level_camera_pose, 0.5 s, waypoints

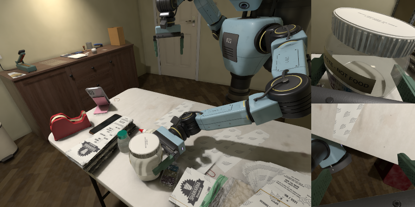R 50 181 804, 0 100 0, -100 0 3, 110. L -66 405 353, -78 17 -61, -61 1 79, 98. Camera 1204, -5 50 87, 100 9 0
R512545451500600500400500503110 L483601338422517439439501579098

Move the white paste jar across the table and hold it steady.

L483586348422517440439500579089
